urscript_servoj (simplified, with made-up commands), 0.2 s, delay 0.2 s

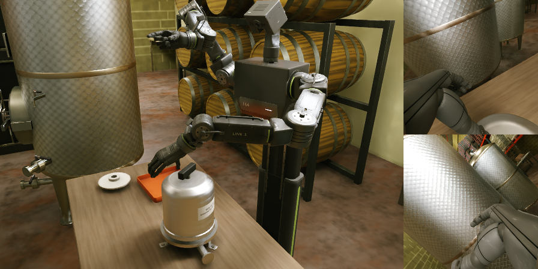R joints 161 28 -131 123 -135 75 20, 538 -115 705, 91 41 3, 41 -91 6, 44, tips 13 1 105, 12 78 106, 5 37 62, -8 34 56, -18 33 50. L joints 78 25 -76 73 80 -50 28, 647 10 310, -11 -37 -92, -92 40 -5, 77, tips 10 5 104, 18 -84 105, 3 -85 105, -11 -85 102, -23 -85 88. Torso joints 927. Camera 1203 744 802, -65 -66 -38, -71 71 -1
right: servoj([2.8151, 0.4881, -2.2911, 2.1404, -2.3486, 1.3117, 0.3564])
right: rq_move(117)
right: set_thumb([0.013, 0.001, 0.105])
right: set_index([0.012, 0.078, 0.106])
right: set_middle([0.005, 0.037, 0.062])
right: set_ring([-0.008, 0.034, 0.056])
right: set_little([-0.018, 0.033, 0.050])
left: servoj([1.3613, 0.4320, -1.3332, 1.2667, 1.3928, -0.8705, 0.4974])
left: rq_move(12)
left: set_thumb([0.010, 0.005, 0.104])
left: set_index([0.018, -0.084, 0.105])
left: set_middle([0.003, -0.085, 0.105])
left: set_ring([-0.011, -0.085, 0.102])
left: set_little([-0.023, -0.085, 0.088])
set_torso([0.927])

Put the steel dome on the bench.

right: servoj([2.8149, 0.4879, -2.2910, 2.1383, -2.3480, 1.3102, 0.3549])
right: rq_move(118)
right: set_thumb([0.013, 0.002, 0.105])
right: set_index([0.013, 0.078, 0.106])
right: set_middle([0.005, 0.037, 0.063])
right: set_little([-0.018, 0.032, 0.050])
left: servoj([1.4157, 0.4889, -1.3951, 1.4226, 1.3218, -0.8759, 0.3291])
left: rq_move(92)
left: set_thumb([0.013, -0.007, 0.104])
left: set_index([0.018, -0.075, 0.106])
left: set_middle([0.003, -0.073, 0.105])
left: set_ring([-0.010, -0.072, 0.102])
left: set_little([-0.023, -0.073, 0.092])
